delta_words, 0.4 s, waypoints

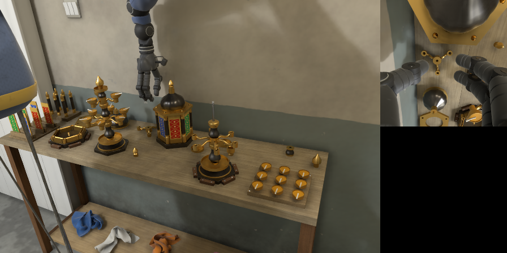R -189 450 1255, 0 100 -2, -42 -1 -91, 42, tips 0 -36 176, 15 29 178, -15 29 178. Camera 643, -3 44 90, 100 6 0

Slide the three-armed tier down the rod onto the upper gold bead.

R left 36 down 78 away 34 tipaway 1 ccw 27 close 2t500504500i500501500m500501500
